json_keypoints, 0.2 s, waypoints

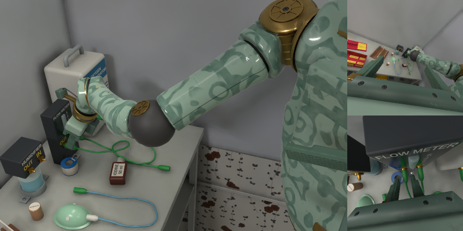R 377 -665 896, 27 -34 -90, -76 -65 1, 28. L 340 4 1274, 28 -92 -27, -87 -36 35, 110. Base. Camera 578 151 1580, -45 -66 -60, -82 57 -1
{"right": {"points": [343.8, -624.5, 1004.4, 394.9, -649.7, 896.0, 358.2, -681.0, 896.7]}, "left": {"points": [306.6, 114.4, 1306.5, 283.3, -19.7, 1296.8, 395.9, 27.1, 1251.6]}, "base": [0.0, 0.0, 0.000]}

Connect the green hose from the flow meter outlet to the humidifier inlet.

{"right": {"points": [321.0, -617.8, 1008.3, 375.7, -630.0, 899.4, 347.3, -669.0, 900.2]}, "left": {"points": [306.1, 114.7, 1306.5, 282.9, -19.4, 1296.8, 395.5, 27.3, 1251.7]}}
